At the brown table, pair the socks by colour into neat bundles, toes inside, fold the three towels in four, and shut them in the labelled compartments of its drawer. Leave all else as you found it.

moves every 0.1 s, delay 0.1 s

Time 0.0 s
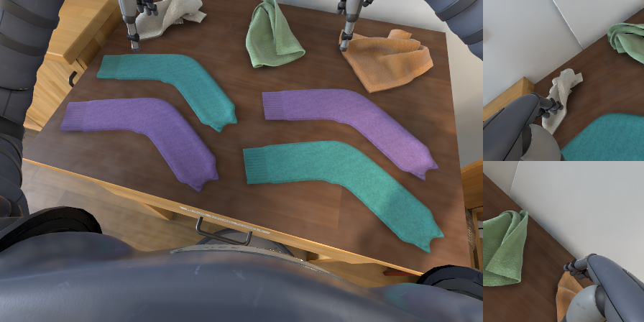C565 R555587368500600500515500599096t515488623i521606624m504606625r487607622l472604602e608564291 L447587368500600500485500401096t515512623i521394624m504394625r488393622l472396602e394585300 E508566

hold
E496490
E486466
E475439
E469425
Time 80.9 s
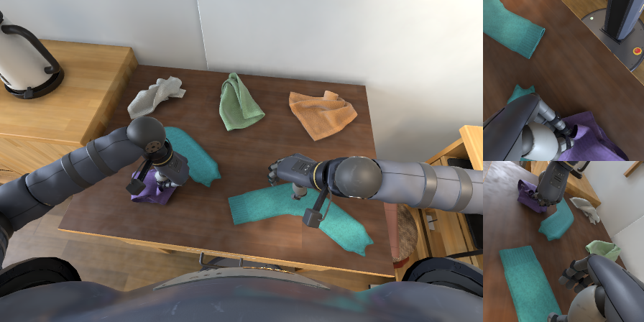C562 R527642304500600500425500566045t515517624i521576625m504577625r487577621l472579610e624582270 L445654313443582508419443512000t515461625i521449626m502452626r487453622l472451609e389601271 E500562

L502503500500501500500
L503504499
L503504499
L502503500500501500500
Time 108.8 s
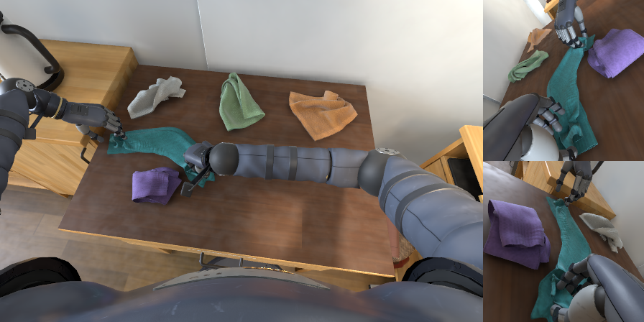C562 R468660325497600502427497569021t515528624i521565625m504564626r487561622l472565609e568605297 L397653350502600500402502481043t515476624i521404625m504430625r487430621l472428609e385596274 E500562

R499504502t500504500i500496500m500494500r500494499l500495500
R499503502t500505500i500496500m500494500r500494500l500495500
R499503502t500505500i500496500m500494499r500495500l500495500
R499503502t500505500i500496500m500494499r500495500l500494500
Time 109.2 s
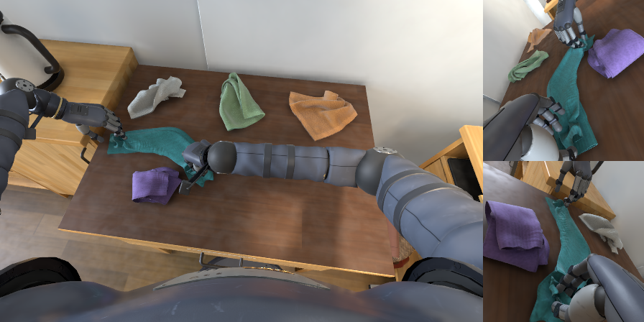C562 R467660326498600502427497569010t515533625i521559625m504558626r487553622l472558609e566604297 L397653350502600500402502481043t515476624i521404625m504430625r487430621l472428609e385596274 E500562

R499503502t500505500i500496501m500494500r500495500l500494500
R499503502t500506500i500497501m500495500l500494500
R499504502t500506499i500496500m500494499l501495500
R499504502t500508499i500495499m500493499 L500500501
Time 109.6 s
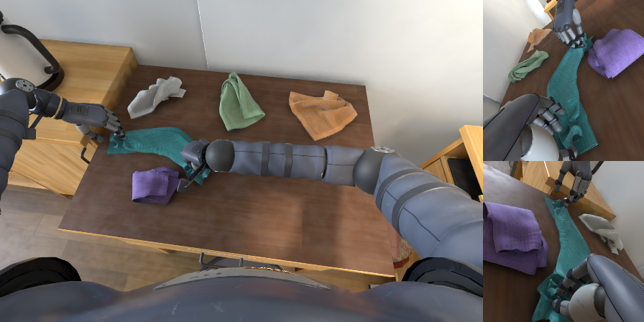C562 R466660327498600502427497569002t515536625i521553626m504553626r487548622l472551610e565604298 L397653350502600500402502481043t515476624i521404625m504430625r487430621l472428609e385596274 E500562

Rt500504499i500495499
Rm501498499
Rt500508498i500498499m501497498
Rt502521494i500494498m501494497
R501503500t503533487i499488495m501490496
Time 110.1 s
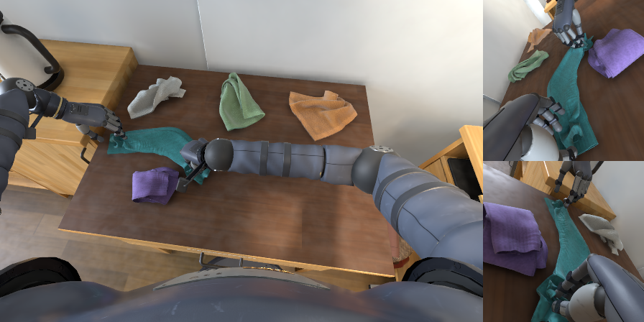C562 R466660328498600502427497569001t515535626i521551625m504551626r487547622l473549609e565604298 L397653351502600500402502481043t515476624i521404625m504430625r487430621l472428609e385596274 E500562

Rt505540480i498483491m501487493
Ri498482491
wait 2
R500501501
R499498502499500499500
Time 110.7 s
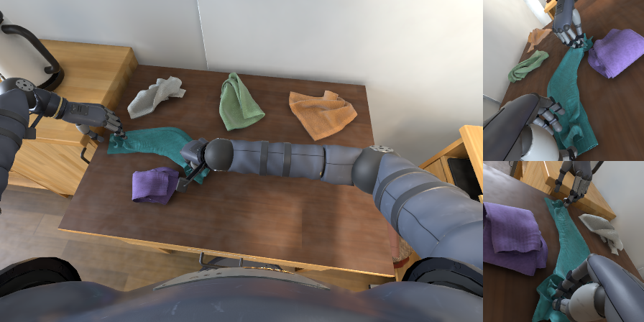C562 R466660328498600502427497569000t515537626i521551625m504551627r487548622l473549609e565604298 L397653351502600500402502481043t515476624i521404625m504430625r487430621l472428609e385596274 E500562

R497494504498500498500
R495490505498500497500 L500500500
R494488505498500497500
R495489505498500497500
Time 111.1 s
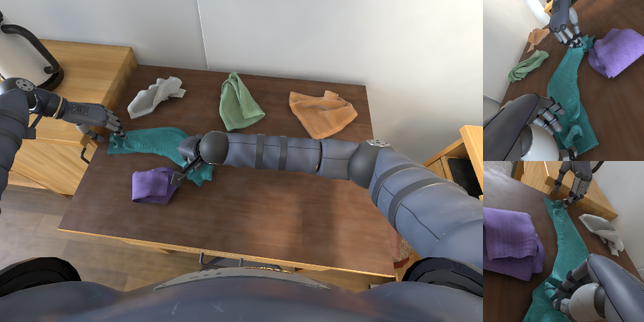C562 R465657329501600499427502569000t515537626i521552626m504551627r487548622l473549609e562602300 L397653350502600500402502481043t515476624i521404625m504430625r487430621l472428609e385596273 E500562

R494489506497500498500
R494490506497500498500
R494491507498500497500
R493491507498501497500
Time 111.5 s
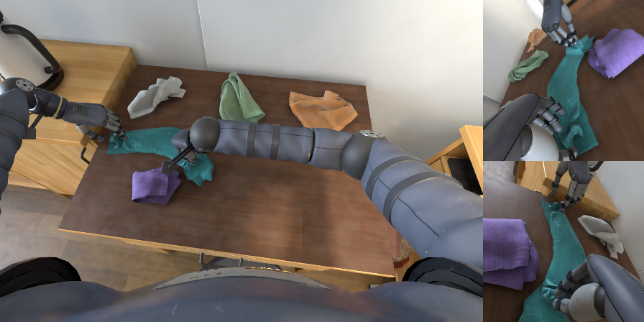C562 R462652332506600495427508568000t515537625i521552626m504551627r487548622l473549609e557598304 L397653350502600500402502481043t515476624i521404625m504430625r487430621l472428609e385596273 E500562

R492492508498501498500
R492493507498501498500
R492495508497501497500e485488507
R491497509497500497500e484485508
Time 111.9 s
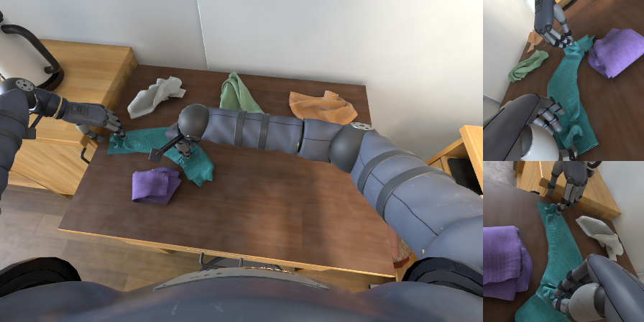C562 R459649335509599491429512569000t515537625i521552626m504551627r487548622l473549609e552595305 L397653350502600500402502481043t515476624i521404625m504430625r487430621l472428609e385596274 E500562

R490501509497500497500e483486506
R491503509497500497500e481488505
R492505509497500497500
R492507507497500497500
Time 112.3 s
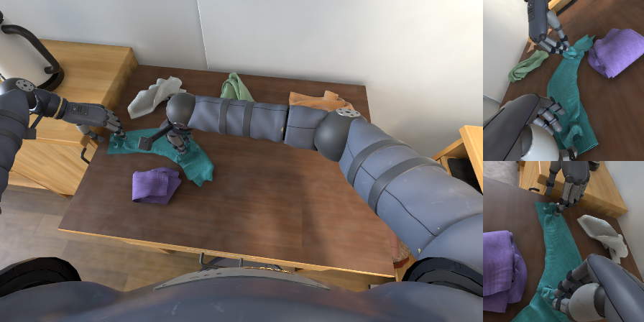C562 R455650339514598486430519568000t515537625i521552626m504551627r487548622l473549609e544589308 L397653350502600500402502481043t515476624i521404625m504430625r487430621l472428609e385596274 E500562

R492507507497500497500
R492507508498500497500
R493508507498500497500
R494509506498500497500
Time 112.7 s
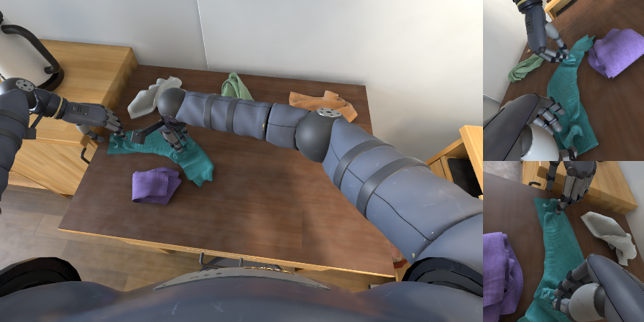C562 R451653342519597482431526567000t515537625i521552626m504551627r487548622l473549609e535588307 L397653350502600500402502481043t515476624i521404625m504430625r487430621l472428609e385596274 E500562

R495509505498500498500
R496508504498500498500
R497506503
R498504502
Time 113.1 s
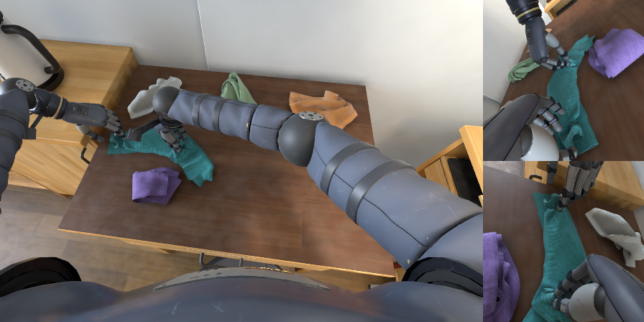C562 R449657344522595478432531566000t515537625i521552626m504551627r487548622l473549609e527587305 L397653350502600500402502481043t515476624i521404625m504430625r487430621l472428609e385596273 E500562

R500502501500500500500
hold
hold
hold
R500499500501500501500t504534484i499485493m500490494r500501500l499502500
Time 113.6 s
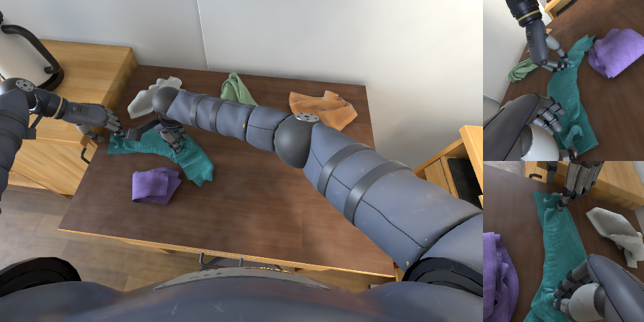C562 R449658344522595478432531566000t515537625i521552626m504551627r487548622l473549609e526587304 L397653350502600500402502481043t515476624i521404625m504430625r487430621l472428609e385596274 E500562

R500498500503500503500t502516493i500497497m500500497r500507500l497510501
R501497499505500505500t500498498i499512501m500509498r500514500l499515500
R501496499507500507500t499491499i498512500m501510499r500511500
R501496500507500507500t499488501i499510500m501511500r501508499
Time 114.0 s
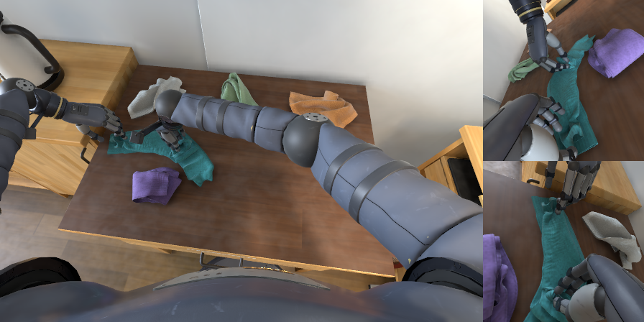C562 R449657344515598486430521568009t515537624i521561626m504559625r487559622l471562610e532589305 L397653350502600500402502481043t515476624i521404625m504430625r487430621l472428609e385596274 E500562

R501497500505500506500t499492500i500504499m500506500r500506500l501505500
R500498499504500505500t500498500i500501500m500502500r500504500
R500498499503500503500m500499500
R500499500i500499500
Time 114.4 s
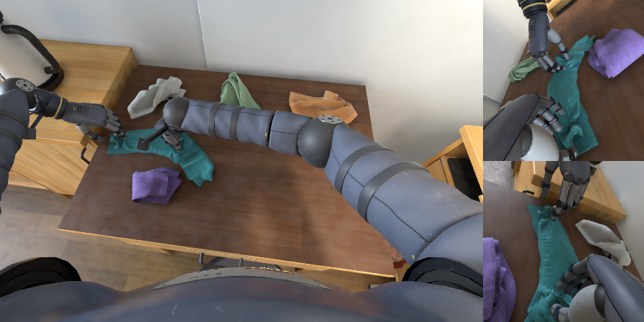C562 R449656344508599492429511569021t515529624i521565625m504565625r487564622l472567610e537591306 L397653350502600500402502481043t515476624i521404625m504430625r487430621l472428609e385596274 E500562

hold
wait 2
Ri500508500
Ri499512501
Ri500513501
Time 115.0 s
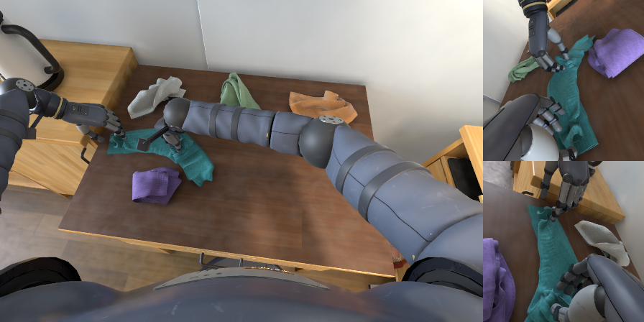C562 R448656345508599493429511569021t515529624i521566625m504564625r487565621l472567610e538591306 L397653350502600500402502481043t515476624i521404625m504430625r487430621l472428609e385596274 E500562

Ri500513500
Ri500512500
Ri500511499
hold
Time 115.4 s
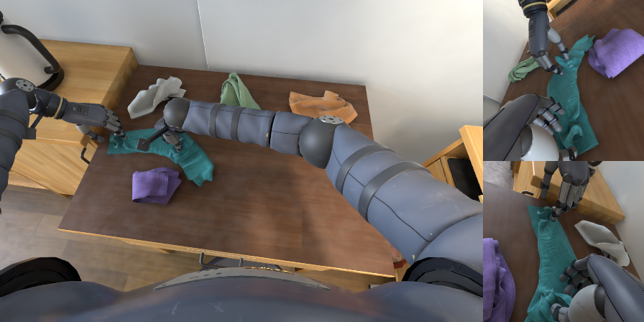C562 R448656345508599493429511569031t515529624i521586626m504564625r487565621l472567610e538591306 L397653350502600500402502481043t515476624i521404625m504430625r487430621l472428609e385596274 E500562

hold
hold
R501495499500500501500t500491500i500483500m500509500r500509500l500509500
R503490497501500501500e508496505
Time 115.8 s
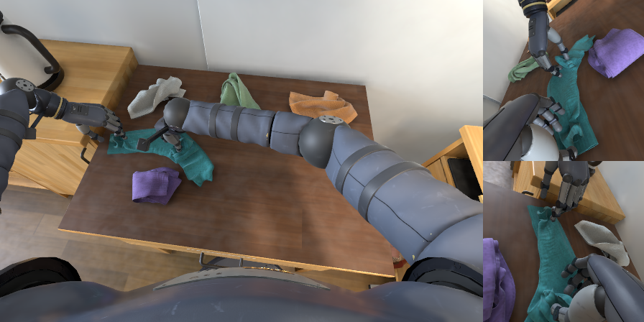C562 R448656345508599493429511569033t515529624i521590625m504564625r487565621l472567610e538591306 L397653350502600500402502481043t515476624i521404625m504430625r487430621l472428609e385596274 E500562

R506488494502501502500e514496506
R509488491503501503500
R512492487503502503500
R515498485502504503500
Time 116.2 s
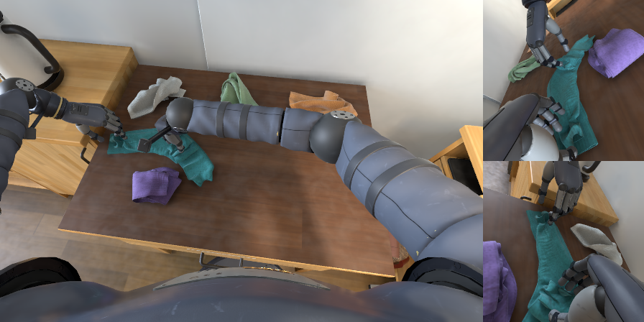C562 R451651342505600496429506570037t515521624i521573625m504573625r487573622l472576610e544590308 L397653350502600500402502481043t515476624i521404625m504430625r487430621l472428609e385596273 E500562

R516501484502505502500
R517501485502506502500
R516502485502506502500
R516502485502505501500
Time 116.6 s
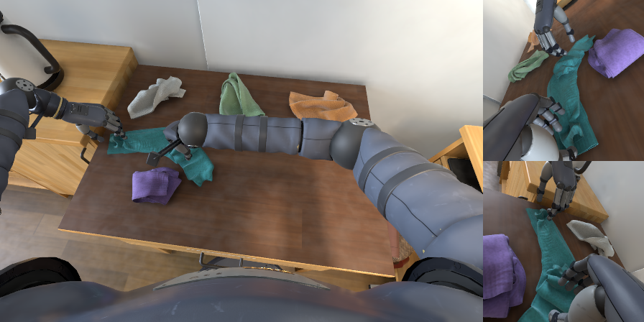C562 R457650335500600499434501575038t515521624i521573625m504573625r487574622l472576610e554595306 L397653350502600500402502481043t515476624i521404625m504430625r487430621l472428609e385596274 E500562

R516503485501504501500
R515504485
R513509485500501500500
R510513488
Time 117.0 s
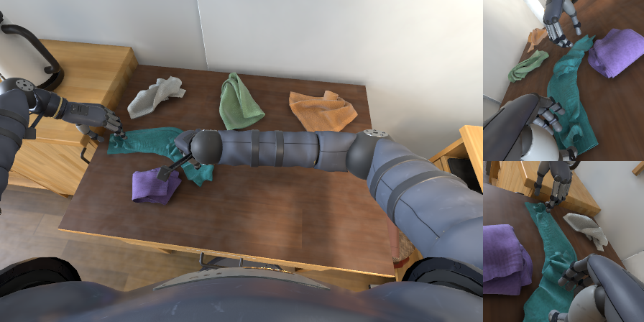C562 R465652328498600502439498579038t515521624i521573625m504573625r487574622l472576610e562600302 L397653350502600500402502481043t515476624i521404625m504430625r487430621l472428609e385596274 E500562

R506515492e504505496
R502515497e501503497
R500513499
R500509499
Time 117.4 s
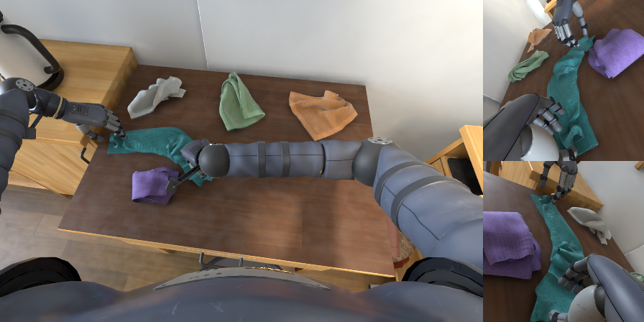C562 R467659325499600502439498580038t515521624i521573625m504573625r487574622l472576610e564602300 L397653350502600500402502481043t515476624i521404625m504430625r487430621l472428609e385596274 E500562

R500504500
hold
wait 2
R500501500
hold
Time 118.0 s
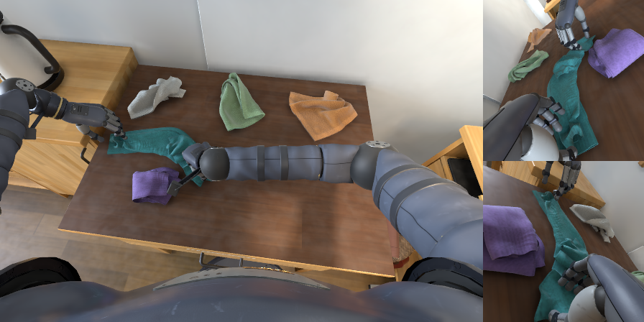C562 R467660325499600501439498579038t515521624i521573625m504573625r487574622l472576610e563602300 L397653350502600500402502481043t515476624i521404625m504430625r487430621l472428609e385596274 E500562

R501501500
R500502500
hold
R500501499
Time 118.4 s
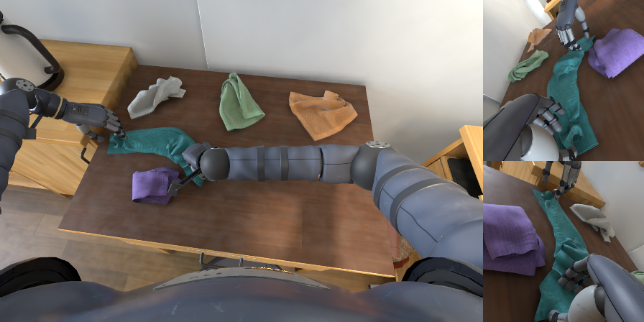C562 R467661325499600502439498579038t515521624i521573625m504573625r487574622l472576610e563603299 L397653350502600500402502481043t515476624i521404625m504430625r487430621l472428609e385596274 E500562

R501502499
hold
R500502500
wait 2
Rt501504500i500496500m500497500r500496500l500497500
R500503501t500505500m500496500r500495500
R499503502i500496500m500496500r500495500l500496500
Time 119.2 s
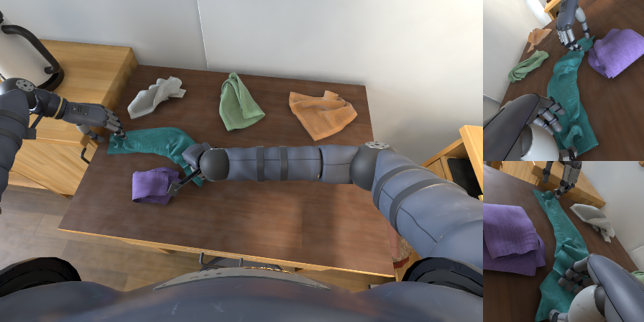C562 R467661325499600502439498579035t515522624i521571625m504572625r487571622l472574610e563603299 L397653350502600500402502481043t515476624i521404625m504430625r487430621l472428609e385596274 E500562

R498502503t500504500i500495500m500496500r500495500l500496500
R498502503t500504500m500496500r500495500l500495500
R498503503i500496500m500496500r500495500l500495500
R499502503t501504500i500496500m500496500r500495500l500494500
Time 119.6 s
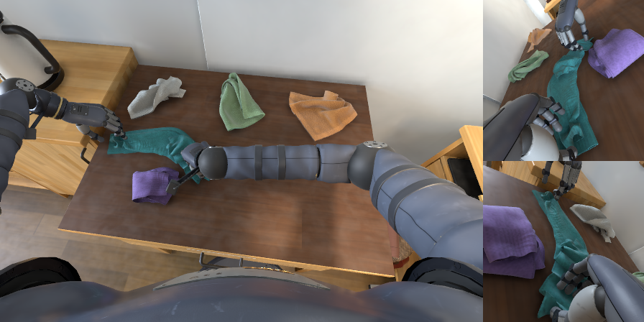C562 R466661326499600501439498579025t514525624i521566625m504566625r487565622l472569610e562603300 L397653350502600500402502481043t515476624i521404625m504430625r487430621l472428609e385596274 E500562

R499502504t501504500i500496500m500496500r500495500l500494500
R498502504t501504500i500496500m500496500r500495500l500494500
R498502504t500505500i500496500m500496500r500495500l500494500
R498503503t500505500i500496500m500496501r500495500l500494500
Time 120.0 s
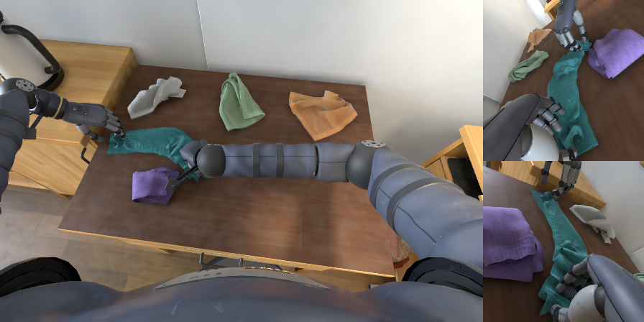C562 R465661328499600501439498579017t515529624i521560625m504561625r487558622l472561610e561602300 L397653350502600500402502481043t515476624i521404625m504430625r487430621l472428609e385596274 E500562

R498503503t500505500i500496500m500496501r500495500l501493500
R498503503t500505500i500496500m500496500r500495500l501493499
R498503504t500506500i501496500m500495500r500495500l500493499
R499504503t500506500i501496500m500496500r500494500
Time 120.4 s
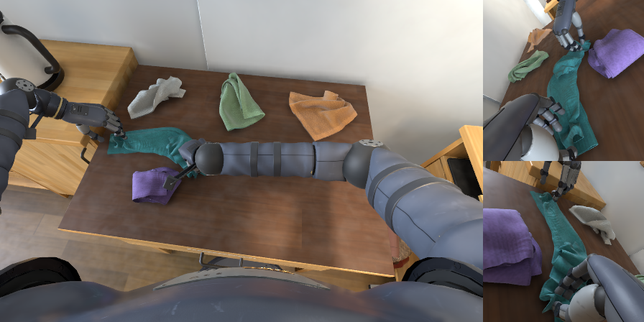C562 R464661329499600501439498579006t515534625i521554625m504555625r487552622l473552609e560602300 L397653351502600500402502481043t515476624i521404625m504430625r487430621l472428609e385596274 E500562

R500503502t500506499i500496500m500496500
Rt501502499i500496500m500496500
Ri500495499m500495500
Rt501504499i500499500m500500499
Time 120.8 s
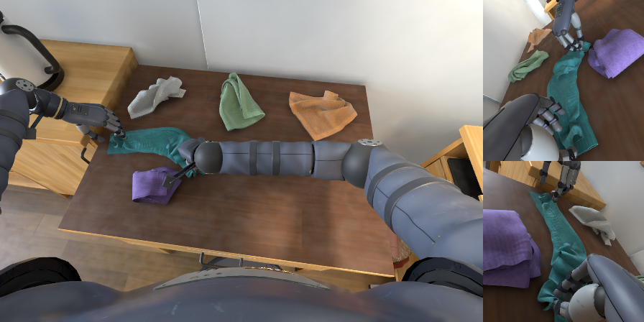C562 R464661330499600502439498579001t515535625i521551626m504550625r487547622l472549609e559602301 L397653350502600500402502481043t515476624i521404625m504430625r487430621l472428609e385596274 E500562

Rt502518495i499494497m500498498
Rt503530488i498488494m500495496
Rt505537482i498483491m501491495
R501504501
Rt505535483i499481491
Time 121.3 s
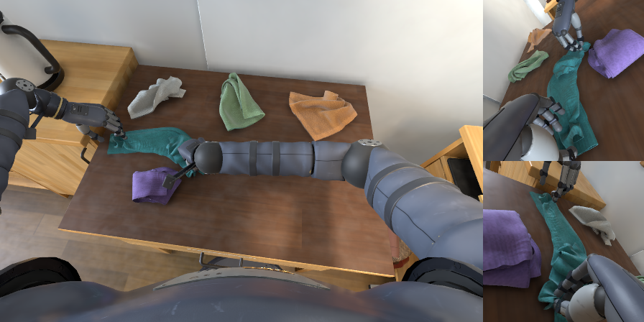C562 R463661330498600502439498579000t514537625i520552626m504551625r487547622l472549609e559602301 L397653351502600500402502481043t515476624i521404625m504430625r487430621l472428609e385596274 E500562

hold
R501503501
R500501501
R500498502499500499500
R499493503
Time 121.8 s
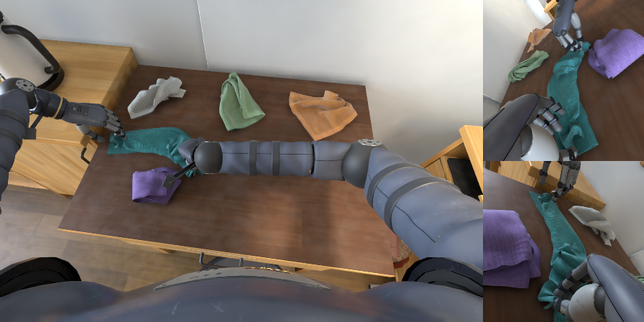C562 R464661330499600501439498579000t515537625i521552626m505551625r487547622l472549609e559602300 L397653350502600500402502481043t515476624i521404625m504430625r487430621l472428609e385596274 E500562

R497489504499499499500
R496488504498499499500
R495488505498499499500
R495489505499499498500
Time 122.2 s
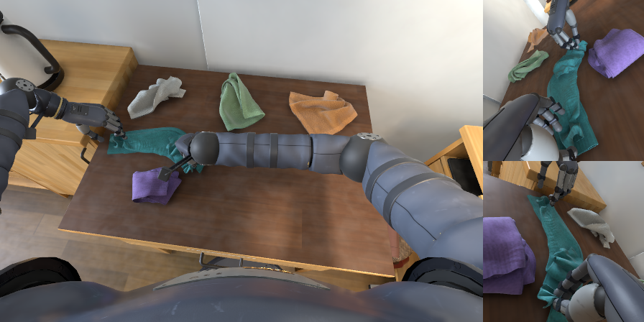C562 R462657331500600499438501579000t515537625i521552626m505551625r487547622l472549609e558600302 L397653350502600500402502481043t515476624i521404625m504430625r487430621l472428609e385596274 E500562

R495490506498499498500
R495490507498498498500
R494490507498498498500
R494491507497499498500
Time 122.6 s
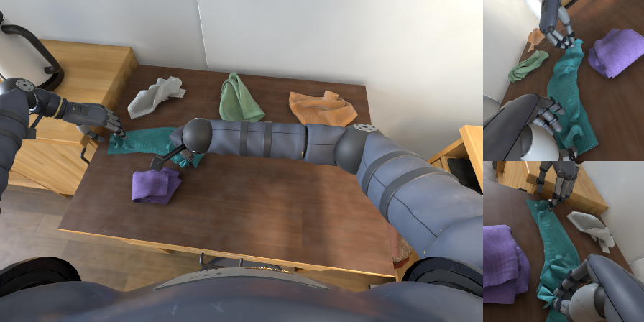C562 R460651334504600496436506577000t515537625i521552626m505551625r487547622l472549609e554595306 L397653350502600500402502481043t515476624i521404625m504430625r487430621l472428609e385596274 E500562

R494492507497498498500
R493494508497498497500
R492495509497498497500
R491498509496497497500
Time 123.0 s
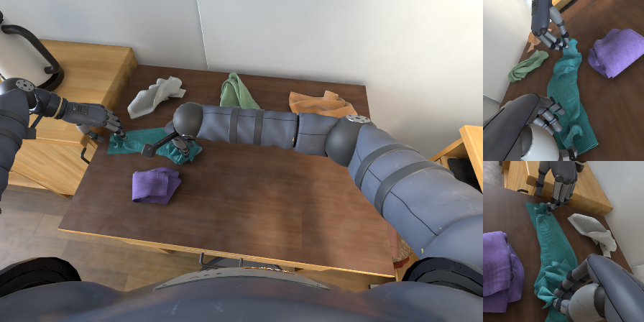C562 R457649337508599491435512575000t515537625i521552626m505551625r487547622l472549609e550592307 L397653350502600500402502481043t515476624i521404625m504430625r487430621l472428609e385596274 E500562

R491501510496497497500
R491503510497498497500
R492504509497498497500
R492505509497498497500
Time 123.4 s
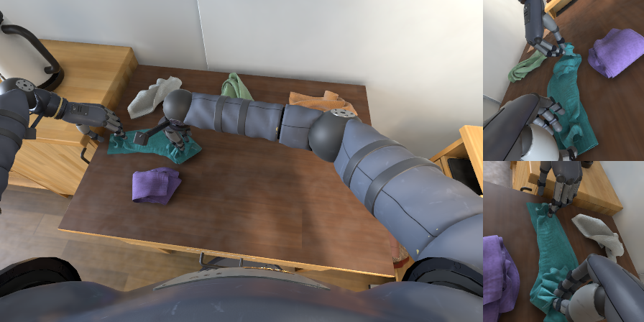C562 R453650342514598486432520571000t515537625i521552626m505551625r487547622l472549609e540589308 L397653350502600500402502481043t515476624i521404625m504430625r487430621l472428609e385596273 E500562

R492506509497498497500
R493507507498498497500
R494509506498499498500
R496509505498499498500
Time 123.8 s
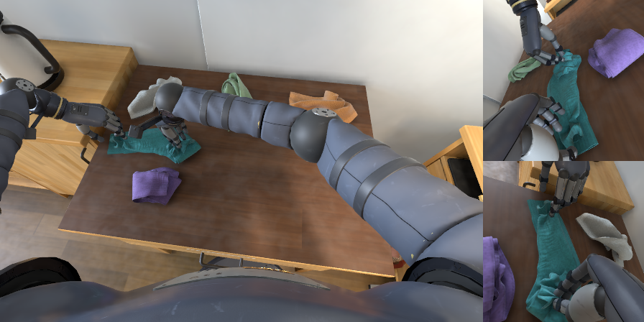C562 R450653345518597482432526568000t515537625i521552626m505551625r487547622l472549609e531587306 L397653350502600500402502481043t515476624i521404625m504430625r487430621l472428609e385596273 E500562

R498508503
R498506502
R499505502500500500500
hold
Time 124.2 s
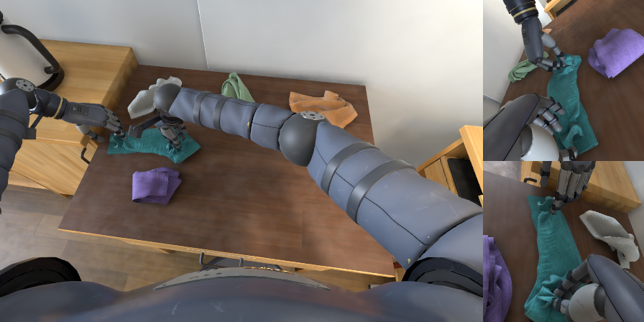C562 R449656346520596481431528567000t515537625i521552626m505551625r487547622l472549609e528587305 L397653350502600500402502481043t515476624i521404625m504430625r487430621l472428609e385596274 E500562

hold
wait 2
Rt504531485i499484492m499493496r500502500l500502501
R500499500501500501500t502515494i500496497m499502499r500507500l499508501
R500498500502500502500t501496499i501510500m499511500r499517500l500517501
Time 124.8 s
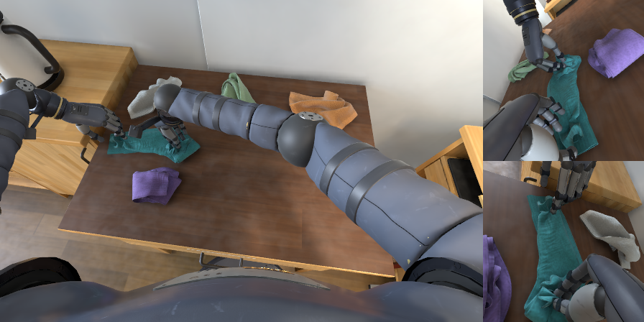C562 R449656346520596481431528567000t515537625i520552626m505551625r487547622l472550609e527587305 L397653350502600500402502481043t515476624i521404625m504430625r487430621l472428609e385596274 E500562

R500498500502500502500t501488500i501512499m500515500r500514500e507499503
R500498500502500503500t500485501i500514500m500513501r501508499l501508499e507499504
R500498501503500503500t500491501i500508501m500506501r501507500l501506499
R500498500503500502500
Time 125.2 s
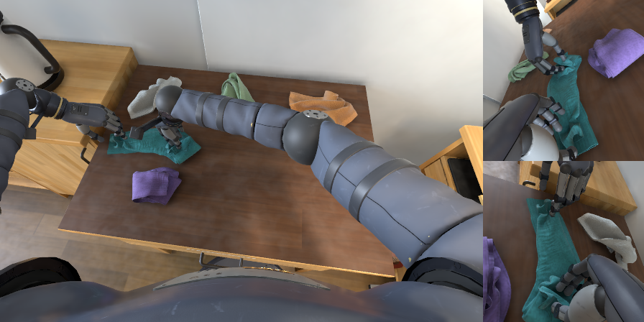C562 R449655347516597484430523568022t515529624i521565625m504566625r487563621l472565610e530587306 L397653350502600500402502481043t515476624i521404625m504430625r487430621l472428609e385596274 E500562

R500498499502500502500
R500499500i500499500
R500500500501500501500t500501500
hold
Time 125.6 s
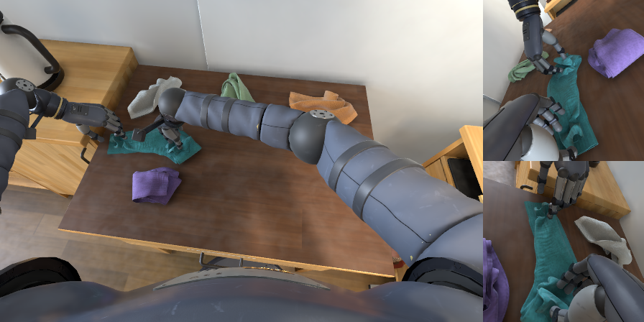C562 R449655347514598487430519569027t515526625i521568626m504568626r488568622l473570609e532588306 L397653350502600500402502481043t515476624i521404625m504430625r487430621l472428609e385596274 E500562

hold
R500499500
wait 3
R501492499501500502500t500498500i500502500m500502500r500502500l500502500 L501495500500500501500t500501500i500508500r500499500l500499500
R503484498503500503500 L502490500500501501500i500512500
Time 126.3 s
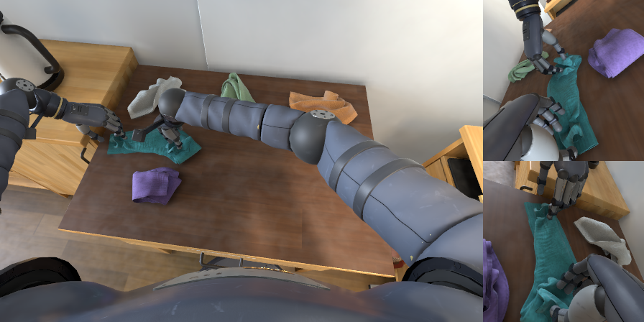C562 R448655347513598488430518569026t515526625i521567626m504568626r488568622l473570609e533588306 L397653350502600500402502481043t515476624i521404625m504430625r487430621l472428609e385596274 E500562

R510478496505500504500 L504486499500503502500i500511500
R517476493505500506500 L507484499500504502500i500511500
R525481492504501505500 L509487499499505501500i500512500
R531487493503501503500 L509491499499506501500i500511500
